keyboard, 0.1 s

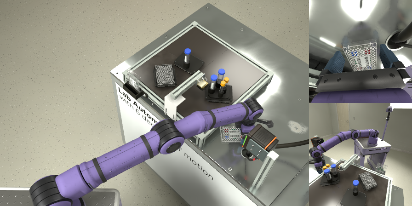R 393 1445 845, 0 100 0, 1 0 -100, 94. Camera 1475, -1 82 57, 100 1 0

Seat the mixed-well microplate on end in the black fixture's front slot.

> f4 s1
